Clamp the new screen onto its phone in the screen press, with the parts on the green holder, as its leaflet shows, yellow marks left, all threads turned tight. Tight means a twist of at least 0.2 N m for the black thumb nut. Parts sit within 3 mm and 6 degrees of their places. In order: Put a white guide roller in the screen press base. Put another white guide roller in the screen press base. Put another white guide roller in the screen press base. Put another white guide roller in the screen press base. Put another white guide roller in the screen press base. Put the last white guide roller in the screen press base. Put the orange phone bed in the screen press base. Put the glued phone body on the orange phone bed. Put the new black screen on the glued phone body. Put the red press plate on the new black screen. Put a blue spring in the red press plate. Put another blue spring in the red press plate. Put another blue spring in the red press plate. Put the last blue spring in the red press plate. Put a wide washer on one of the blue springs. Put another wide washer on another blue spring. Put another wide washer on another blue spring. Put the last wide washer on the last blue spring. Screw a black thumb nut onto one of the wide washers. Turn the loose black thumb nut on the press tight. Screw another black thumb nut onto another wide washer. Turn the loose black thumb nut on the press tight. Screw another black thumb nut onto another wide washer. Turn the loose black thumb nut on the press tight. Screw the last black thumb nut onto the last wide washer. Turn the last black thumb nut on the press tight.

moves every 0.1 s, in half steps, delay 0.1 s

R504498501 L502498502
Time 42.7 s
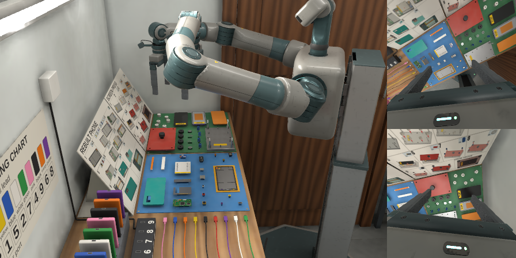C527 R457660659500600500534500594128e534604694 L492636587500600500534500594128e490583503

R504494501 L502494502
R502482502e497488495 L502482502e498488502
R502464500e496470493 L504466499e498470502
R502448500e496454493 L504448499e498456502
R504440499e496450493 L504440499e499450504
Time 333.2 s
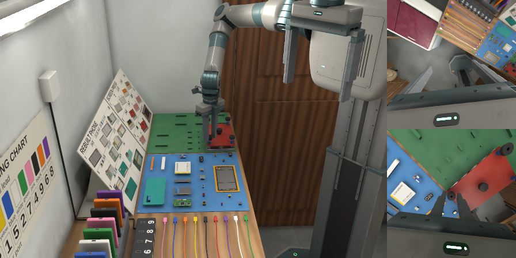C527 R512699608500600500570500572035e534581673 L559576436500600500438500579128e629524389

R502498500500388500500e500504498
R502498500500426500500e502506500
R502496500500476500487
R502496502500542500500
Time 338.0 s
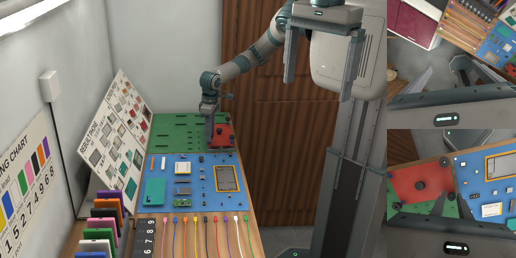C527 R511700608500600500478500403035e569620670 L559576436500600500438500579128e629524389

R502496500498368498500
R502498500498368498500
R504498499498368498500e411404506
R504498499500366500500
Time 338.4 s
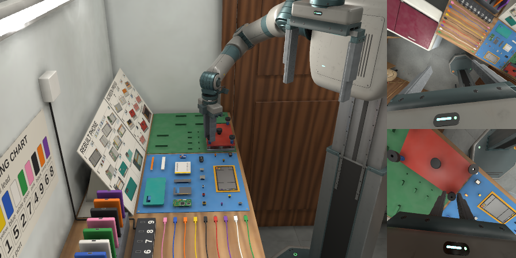C527 R511700608500600500557500418035e554602675 L559576436500600500438500579128e629524389

R504496499500366500500
R502496500500370500500e414418481
R504498499500376500500
R504498499500378500500e453458484
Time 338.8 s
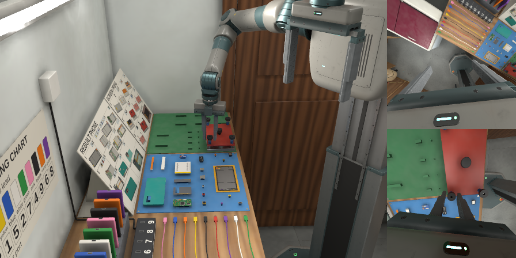C527 R511700608500600501599500487035e539586674 L559576436500600500438500579128e629524389

R504498499500380498500e480482494
R502496502500380498500e496496499
R502496502500378500500e496496499
R502498500500378500500e496498499
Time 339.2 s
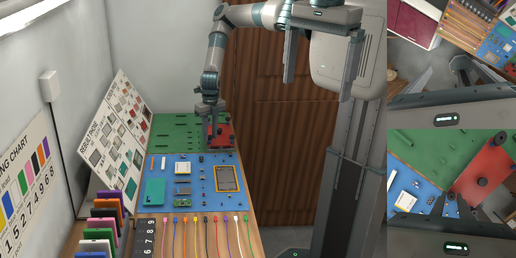C527 R511700608500600500581500559035e533581672 L559576436500600500438500579128e629524389

R502498500500378500500e495500497
R502498500500392500500e495500497
R502498500500430500500
R504496499500480500487
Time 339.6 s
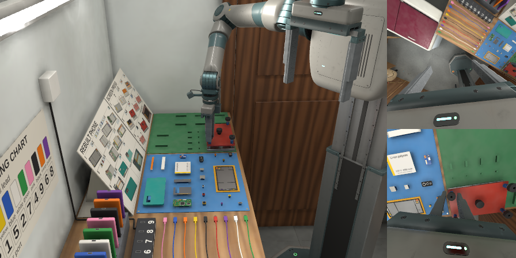C527 R511700608500600500520500598035e533581672 L559576436500600500438500579128e629524389

R502496502500546500500
R504496501500596500500
R502498502500626500500
R502498502500634502496
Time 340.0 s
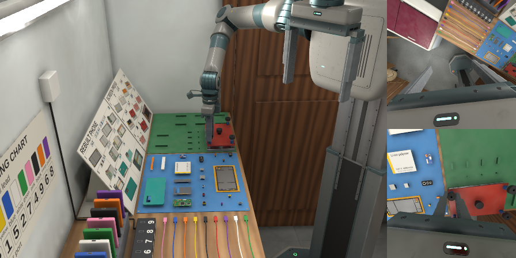C527 R511700608500600500533500594025e538585674 L559576436500600500438500579128e629524389

R502498502500634502500
R502498500500632502500
R502498500500632500500
R502498500500634500500
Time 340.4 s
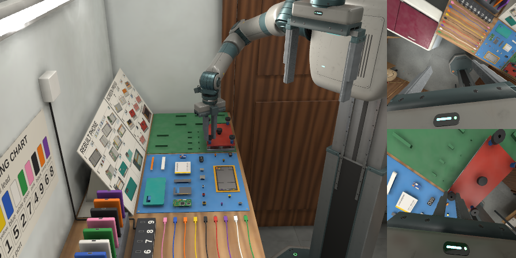C527 R511700608500600500592500539025e554602675 L559576436500600500438500579128e629524389

R502498500500634502500
R502498500500634502500
R502498500500634502500e576602448
R502498500500634502500
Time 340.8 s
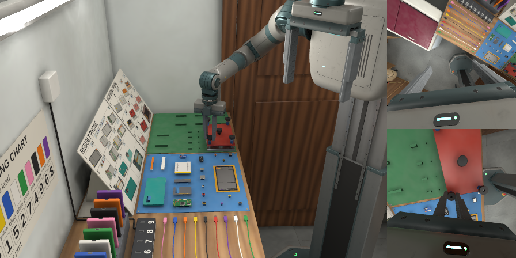C527 R511700608501600500591500458025e568619670 L559576436500600500438500579128e629524389

R502500500500632502500
R502500500500632502500
R502500500500632502500e554594414
R502500500500632502500
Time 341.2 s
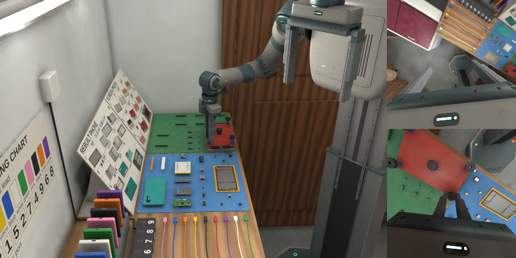C527 R511700608501600500530500405025e580636658 L559576436500600500438500579128e629524389

R502500502500628502500
R502500502500626502500e529566413
R502500502500622500500e517542441
R502500502500622500500e509524465
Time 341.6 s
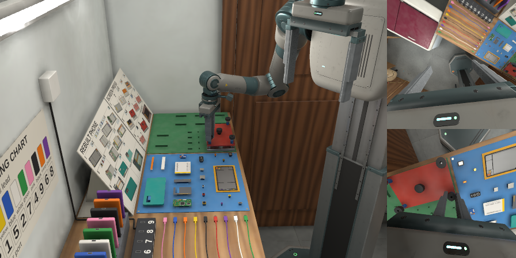C527 R511700608500600500451500413025e587651641 L559576436500600500438500579128e629524389

R502500502500620500500e502506489
R502500502500622500500e501504496
R502500502500622500500e498498502
R502500502500622500500e500502498
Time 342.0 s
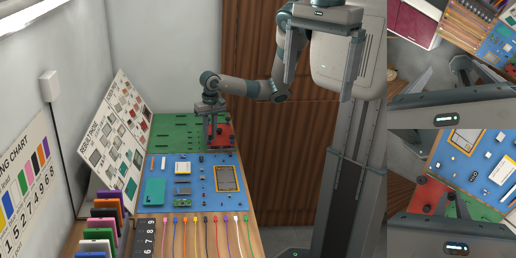C527 R511700608500600500405500470025e588654637 L559576436500600500438500579128e629524389

R502500502500622500500e504518470
R502500502500626500500
R502500502500610500500
R504500501500568500500
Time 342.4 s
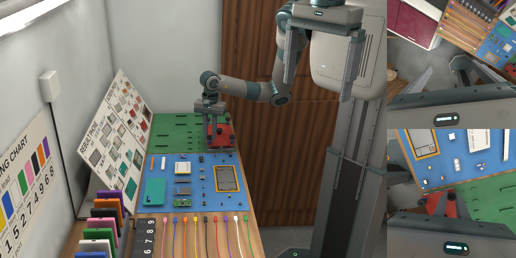C527 R511700608500600500411500545025e589657632 L559576436500600500438500579128e629524389

R504500501500528500500
hold
hold
R504500501500500500500
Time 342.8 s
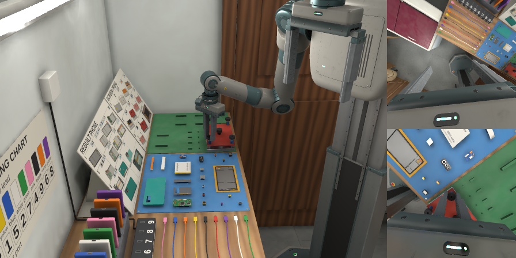C527 R511700608500600500428500570025e590661624 L559576436500600500438500579128e629524389

hold
hold
R502500502500454500510e489460576
R502500502500410500500
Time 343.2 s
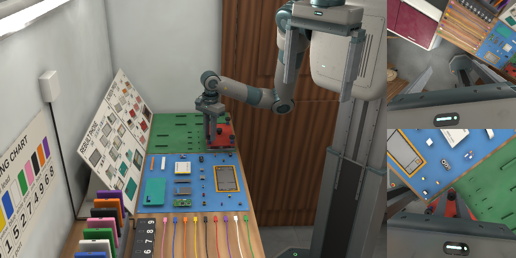C527 R511700608500600500429500570025e590661624 L559576436500600500438500579128e629524389

R502500502500378500500
R504498499500368500500
R502498498498364500500
R502498498498364500500
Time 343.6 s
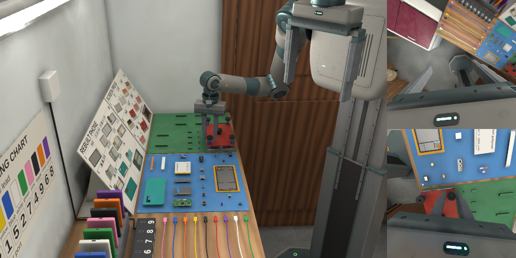C527 R511700609500600501401500515035e587649644 L559576436500600500438500579128e629524389

R502498500498364500500
R504498499500366500500
R504498499498370500500
R504498499498374498500e441418555
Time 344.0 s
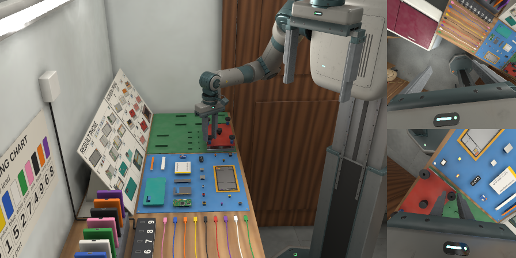C527 R511700608500600501423500436035e578633661 L559576436500600500438500579128e629524389

R504496501498374498500
R502496500500370500500
R502496500500368500500
R504498499498368500500
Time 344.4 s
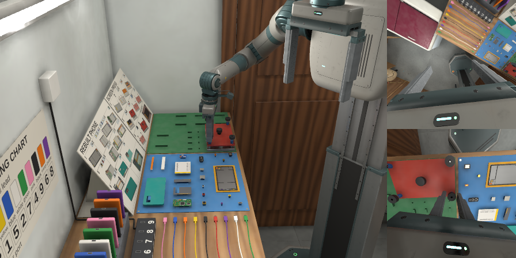C527 R511700608500600500492500400035e567617671 L559576436500600500438500579128e629524389

R504498499498368500500
R502498500498366500500
R502496500500366500500e406404501
R502498502500366500500
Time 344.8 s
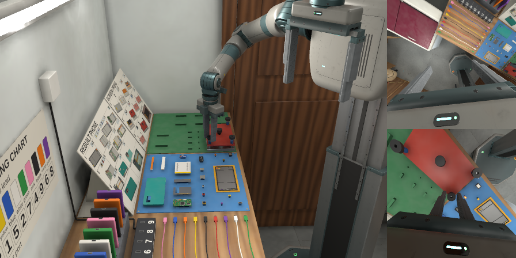C527 R511700608500600500569500427035e553600675 L559576436500600500438500579128e629524389

R504498499500368498500
R504498499500368498500e408414476
R504496499500370500500e429436475
R504496499500374500500e460464485
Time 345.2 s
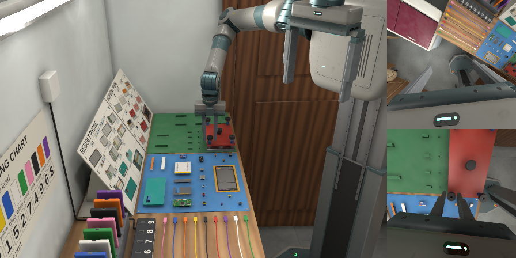C527 R511700608500600500600500502035e537584673 L559576436500600500438500579128e629524389

R504498499500378500500e484488493
R502498502500378500500e493496497
R502498502500378500500e498500498
R502498502500378500500e498500498
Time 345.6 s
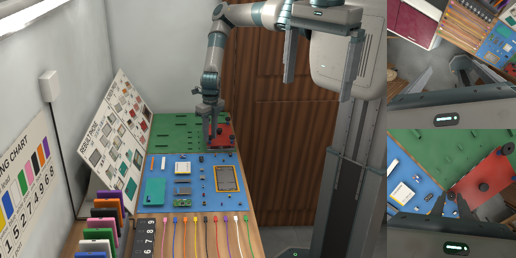C527 R511700608500600500570500572035e532580672 L559576436500600500438500579128e629524389

R502496500500388500500e498500498
R502498500500426500500
R502496500500474500465
R502498500500540500500
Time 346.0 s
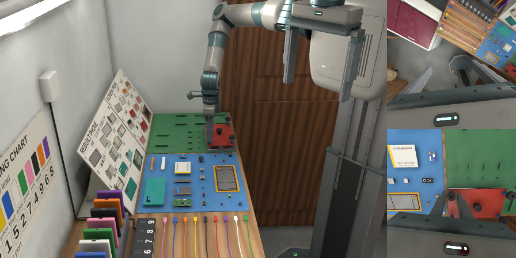C527 R511700608500600500510500599035e532580672 L559576436500600500438500579128e629524389

R502498502500592500500
R502498502500622500500
R502498502500632500500
R502498502500634502500
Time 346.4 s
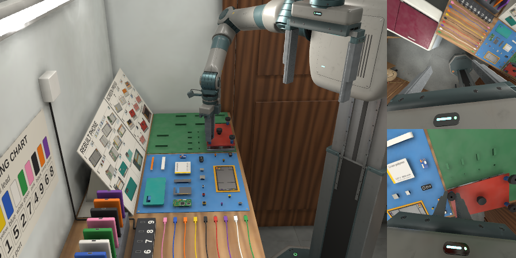C527 R511700608500600500550500587025e540587674 L559576436500600500438500579128e629524389

R504498499500632502500
R504498499500632502500
R504498499500632500500
R504498499500632500500
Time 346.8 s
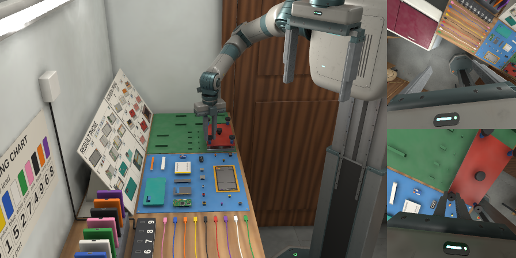C527 R511700608500600500598500522024e556604675 L559576436500600500438500579128e629524389

R504498499500632500500
R502498500500632502500
R502498500500632502500
R502498500500632502500e565598434
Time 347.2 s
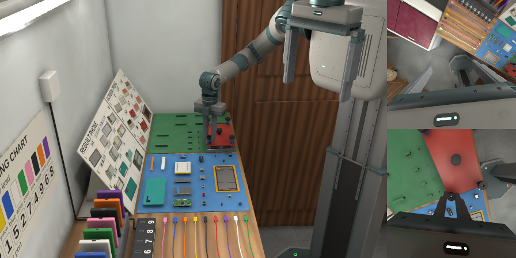C527 R511700608501600500582499443024e570622669 L559576436500600500438500579128e629524389

R502498500500632502500
R502498500500632502500
R502498500500632500500e549592407
R502498500500632500500
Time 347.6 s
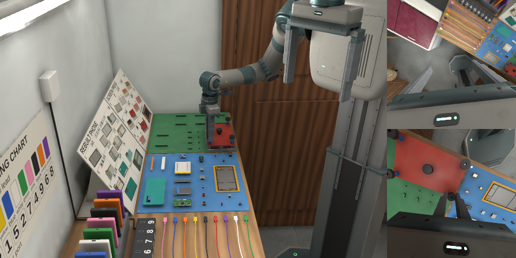C527 R512700608500600500514500401024e582639656 L559576436500600500438500579128e629524389

R502498500500632500500e531578403
R502498502500630500500e515544441
R502498502500628500500e506520472
R502498502500626500500e501508487
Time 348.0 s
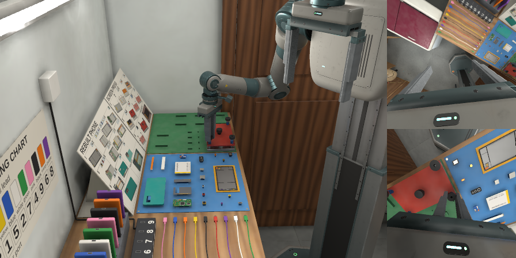C527 R512700608500600500437500423024e588652640 L559576436500600500438500579128e629524389

R502498502500626500500e499502496
R502498502500626500500e497502497
R502498502500624500500e497504495
R502498502500592500500e497504495
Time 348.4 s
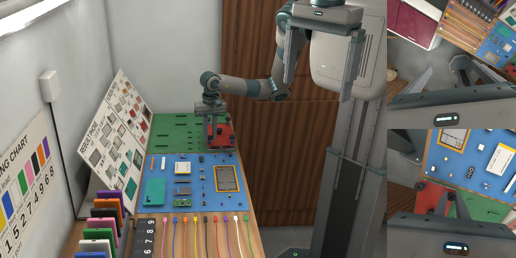C527 R511700608500600500401500490024e589653639 L559576436500600500438500579128e629524389

R504498501500550500500
hold
hold
hold
